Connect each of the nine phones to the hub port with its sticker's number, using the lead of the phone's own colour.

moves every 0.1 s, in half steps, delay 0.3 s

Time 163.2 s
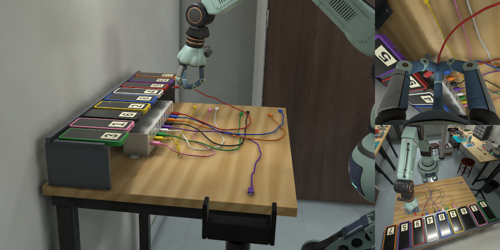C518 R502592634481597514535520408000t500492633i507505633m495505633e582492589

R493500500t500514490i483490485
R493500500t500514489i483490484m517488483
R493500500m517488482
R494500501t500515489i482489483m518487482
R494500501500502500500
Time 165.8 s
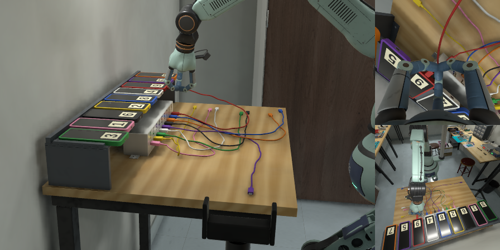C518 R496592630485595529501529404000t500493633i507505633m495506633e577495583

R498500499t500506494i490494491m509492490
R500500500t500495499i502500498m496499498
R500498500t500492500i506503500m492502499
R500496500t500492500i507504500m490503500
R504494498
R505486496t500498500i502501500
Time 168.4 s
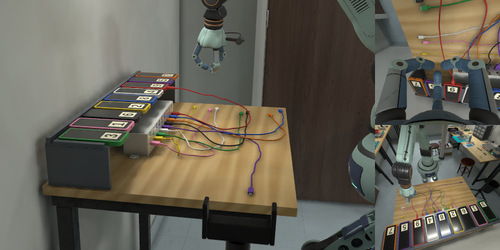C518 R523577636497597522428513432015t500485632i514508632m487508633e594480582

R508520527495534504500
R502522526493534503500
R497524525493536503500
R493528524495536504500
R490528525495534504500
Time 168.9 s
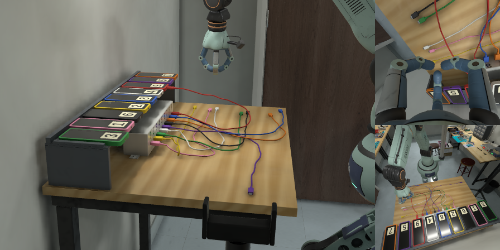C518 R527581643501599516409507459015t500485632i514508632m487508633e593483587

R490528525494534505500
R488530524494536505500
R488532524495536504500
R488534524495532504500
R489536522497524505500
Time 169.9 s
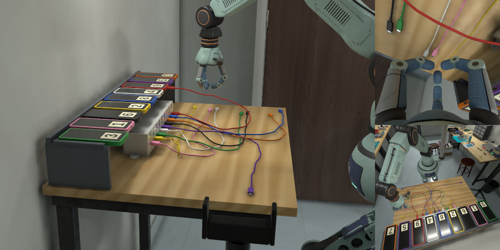C518 R522598655501600505401500516015t500485632i514508632m487508633e583498601

R496518495
R495536489
R496548488500498500500
R496552488
R497550490
R497542493
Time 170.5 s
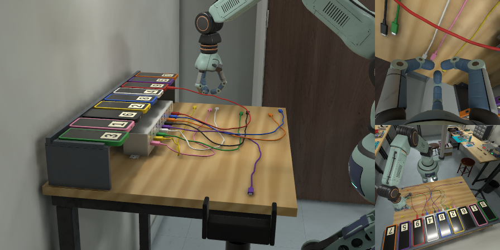C518 R522603653501600506401500517015t500485632i514508632m487508633e582500601

R500536497
R501530498
R500524500
R498520499
R498516499
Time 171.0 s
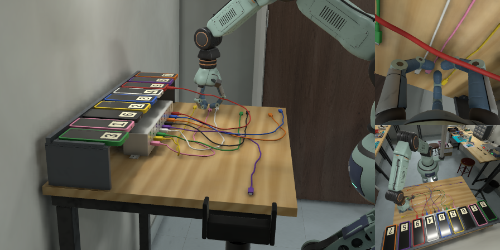C518 R521615651501600506401500516015t500485632i514508632m487508633e578504602

R500512500
hold
R502504501i500500501
hold
hold
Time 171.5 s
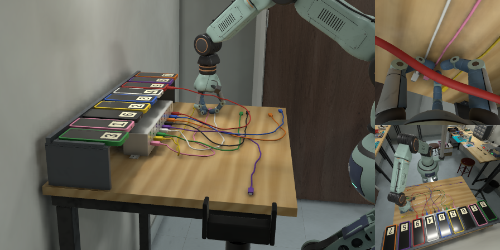C518 R521619651501600506401500516015t500485632i514508632m487508633e577507603

R500506500t500500501
R500508500i500500502
hold
Rt500499501
Ri500501502
hold
Rt500504501i496499502m504497500
Ri497498501
Rt500504500i497498501m504497500
Rt500504500i497498501m504498500
Rt500504500i497498501m504498500
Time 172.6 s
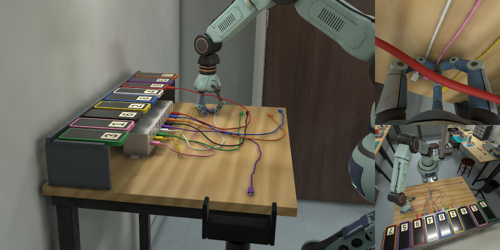C518 R521619651500600506401499516011t500487632i511507632m488507633e577507603

Ri497498501m504498500
Rt500504500i496498500m504497500
Rt500499500i501500500m505497500
hold
Rt500504497i495497496m505496495
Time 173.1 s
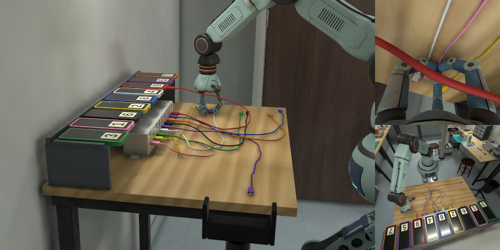C518 R521619651500600506401499516003t500491633i508505633m492505633e577507603

Rt500511493i487493490m512493489
Rt500517488i480489482m518489481
Rt500517488i479488481m520488480
Ri480489482
hold
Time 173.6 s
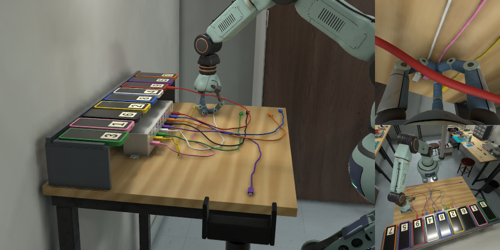C518 R521619651500600506401499516001t500491632i508504631m494504632e577507603

hold
R500502500
R500496500
R500486500
R500478500
R500472500
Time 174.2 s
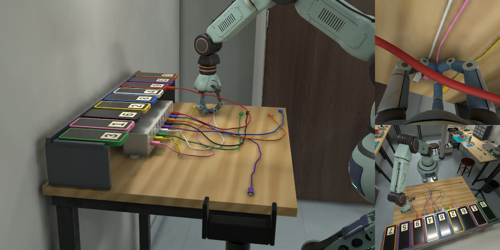C518 R521619651501600506401500516000t500492632i507504632m495505632e577507603

R500470500
R500482500
hold
R500500500
hold
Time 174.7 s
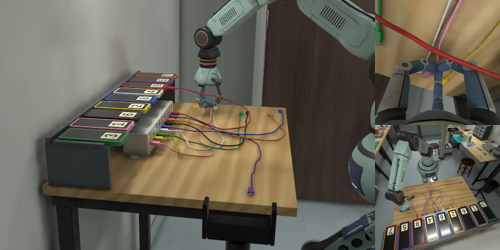C518 R521613651500600506401500516000t500492632i507504632m495505632e579504602

R503498500
R511492498500498500500
R522484496500496500500
R533476491500492500500i480488481
R542472488500488500500
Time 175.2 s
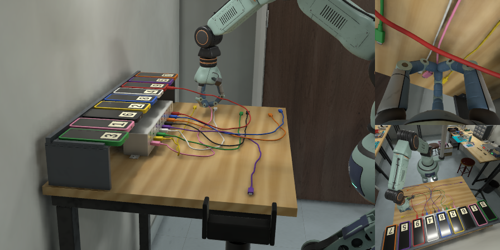C518 R522613651501600506401500516000t500492632i507504632m495505632e579503602

R551464480500482500500
R561456469500476500500t500516487m520487479
R569450458502470501500
R571450448502468501500
R568452435500464500500
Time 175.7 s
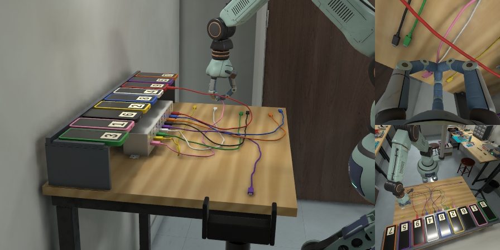C518 R533604647499600506400499503000t500492632i507504632m495505633e586493598

R557458426500462500500
R542466412500462500500
R528474405500462500500
R514482400500462500500
R504488397500464500500
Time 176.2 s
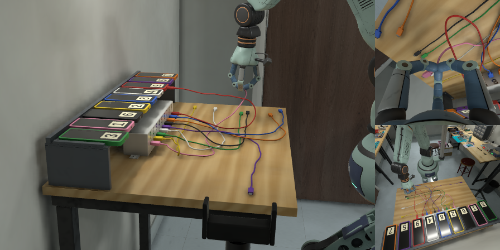C518 R551592630495600507404497471000t500492632i507504632m495505633e603476583

R498492396500462500500
R494496398500462500500
R492496401499466502500
R490496403499468502500
R492496414500474500500
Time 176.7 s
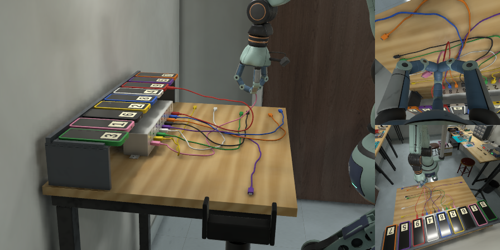C518 R553588602492599507421498439000t500492632i507504632m495505632e616468569

R493498427500478500500
R493498437499482502500
R496498446497486500500
R499498467
hold
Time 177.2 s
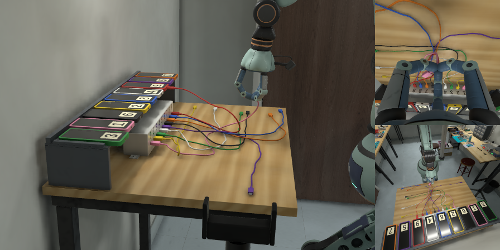C518 R551587579490599505440498420000t500492632i507504632m495505632e621466564

R498500499
hold
hold
R494500488500494500500
R486500475500490500500
R479500463502488501500
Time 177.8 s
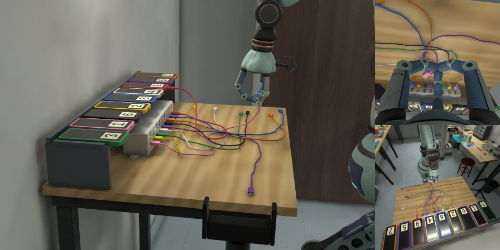C518 R551586573489599504444497417000t500492632i507504632m495505632e622466563

R475498455500484503500
R467498443500478503500
R460498428500472500500
R456498420500466500500
R452498419500462503500
